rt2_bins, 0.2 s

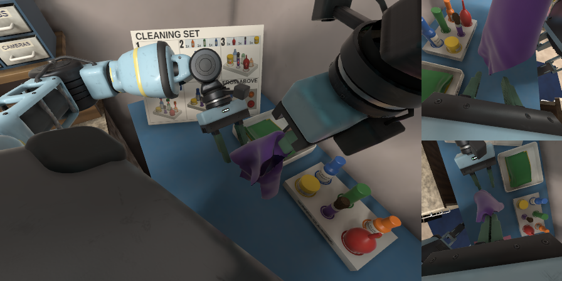R 382 45 276, 14 22 -96, 87 -50 1, 2. L 428 142 111, -30 -65 -70, -90 44 -1, 44. Base. Head 36 52. Camera 189 44 482, 50 36 -79, 59 -81 0

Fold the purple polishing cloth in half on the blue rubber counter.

0 126 124 128 127 129 108 255 128 128 134 122 130 133 153 128 128 128 128 128
